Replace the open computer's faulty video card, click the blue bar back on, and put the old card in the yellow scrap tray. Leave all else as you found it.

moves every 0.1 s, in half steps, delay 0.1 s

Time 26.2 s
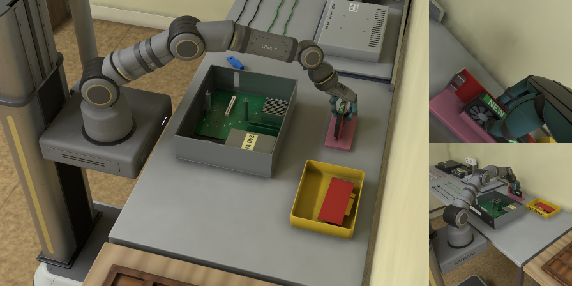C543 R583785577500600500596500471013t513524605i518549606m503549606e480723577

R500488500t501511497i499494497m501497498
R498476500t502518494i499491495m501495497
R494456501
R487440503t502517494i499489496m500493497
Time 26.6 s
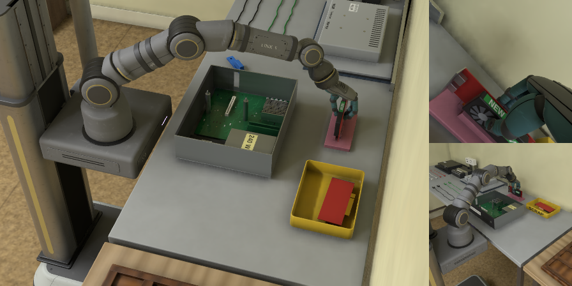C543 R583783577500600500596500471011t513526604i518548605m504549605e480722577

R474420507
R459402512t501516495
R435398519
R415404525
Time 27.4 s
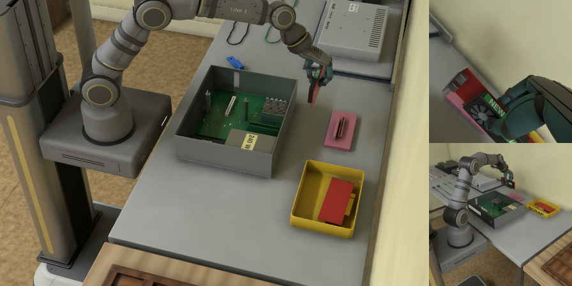C543 R560759585501600500596499471010t513526604i517548605m503548605e456699579

R365498539
R365500539
R367500539
R367500541
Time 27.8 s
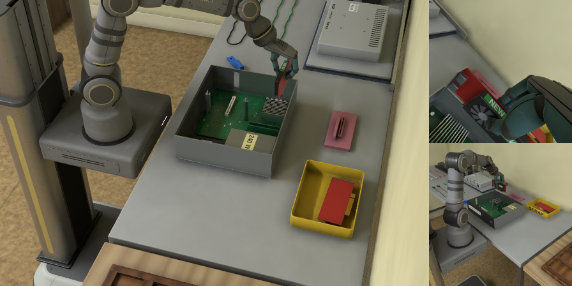C543 R541759590501600500596499471010t513526604i517548605m503548605e442693580

R367500539
R369502540
R380512536
R398526530
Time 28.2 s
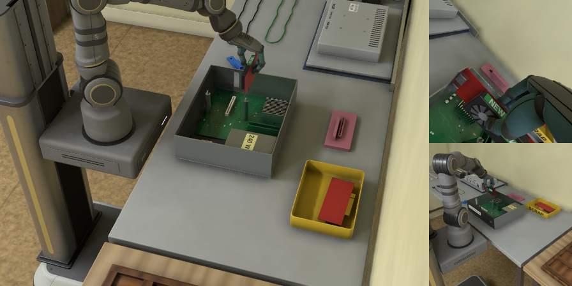C543 R519759597501600500596499471010t513526604i517548605m503548605e424690578

R426546521
R454562513
R478572506
R492576500
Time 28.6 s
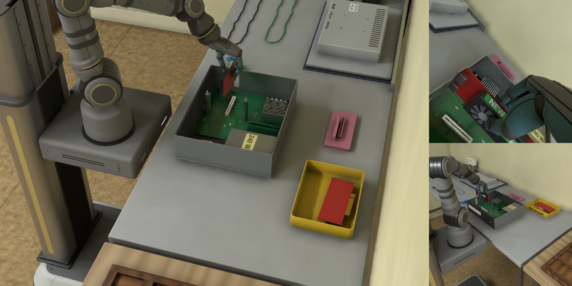C543 R507768601501600500596499471010t513526604i517548605m503548605e415691577

R498566500
R500552498t500517495m500495498
R500530498
hold
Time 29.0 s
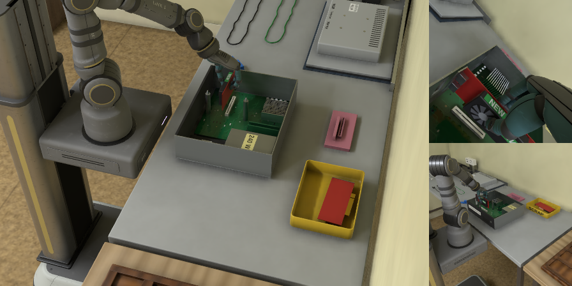C543 R507777601500600500596500471010t512526604i517548605m503548605e418690578

hold
hold
hold
R500510500498498502500
R502520502496496501500
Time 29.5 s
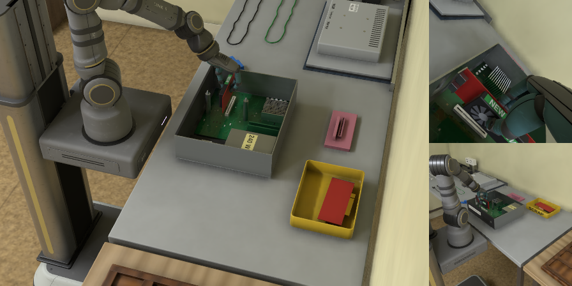C543 R507779601500600500596500471010t512526605i517548605m503549606e420690579

R500526502
R500522500
R500516498
R500510498
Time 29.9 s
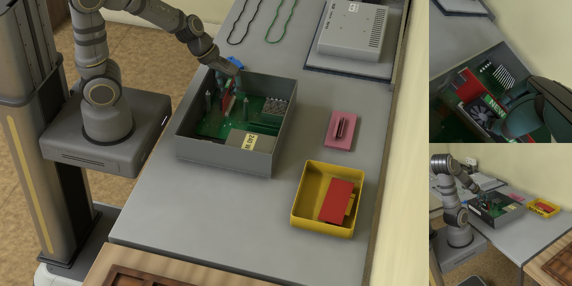C543 R507782601500600498596500473010t512526605i517548605m503549606e423690579

R502506498
R505502497
R505502497
R505500497
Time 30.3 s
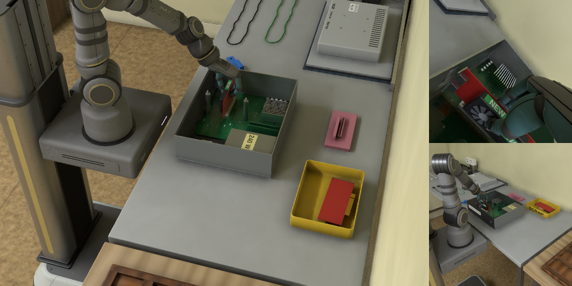C543 R507783601500600498596500473010t512526605i517548605m503549606e424690579

R505500497
R505502497
R502504498
R500506498
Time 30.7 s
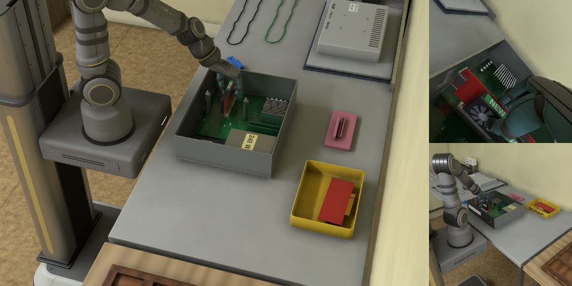C543 R507784601500600498596500473010t512526605i517548605m503549606e424690580

R498508500
R496508499
hold
hold
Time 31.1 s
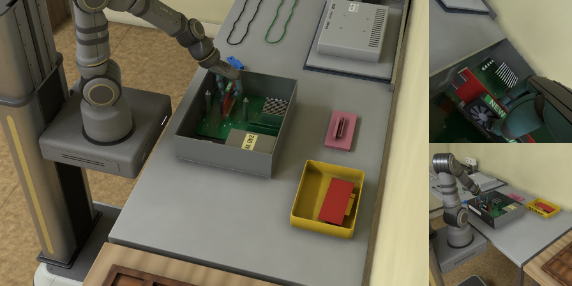C543 R507785601500600498596500473010t512526605i517548605m503549606e425690580

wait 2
R500504498t502528487i500482491m501490495
R500508498t506541475i499472484m502485492
R500514498t507544470i499469481m502483491
R500520498t508544470i500469480m502483491
R500528498
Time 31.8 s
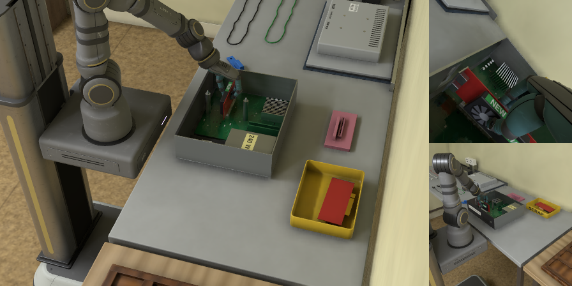C543 R507785601500600498596499473008t512527604i517548605m502548605e426690580

R500534498m502482490
hold
hold
R500518500
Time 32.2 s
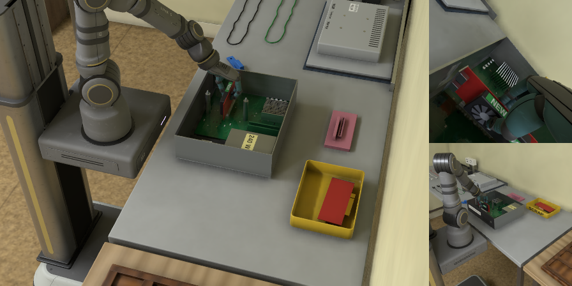C543 R507786601501600499596499472008t512526604i518547604m505547604e427690580

R500508500
R500500500
R498496502
R498496502
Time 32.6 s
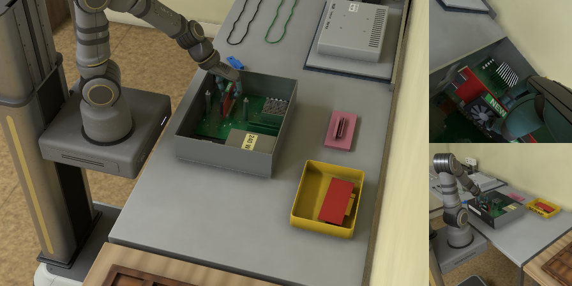C543 R507786601500600498596500472008t512526604i518546604m505547604e426690580

hold
hold
hold
R500496502t505538480i498476487m499487493
Rt501514496i499491497m500495498
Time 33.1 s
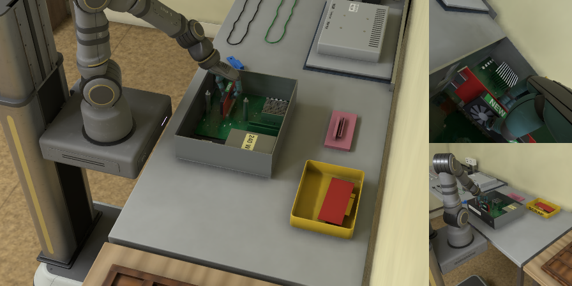C543 R507786601500600498596500472009t513526604i518547605m505547605e425690580

R500494500t500499500i500501500m501500500
R500492500t500499500m503501500
R500482500t500498499i500501499m501501499
R500466500t500498499i500501499m501502499
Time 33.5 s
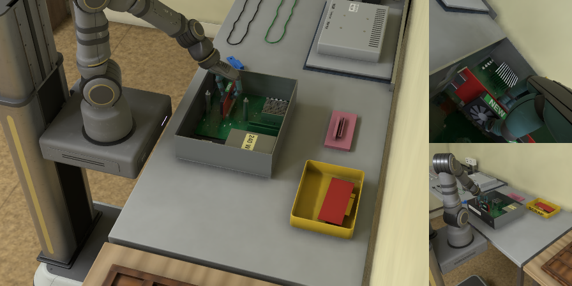C543 R507785601500600498596500472013t512524605i518549605m504549606e425690580

R500440502t500496499i500505499m501506499
R503416507t500492500i500513500m500512500
R505412524502492500500t500489501i500517501m499515501
R509424545502480500500i500512501
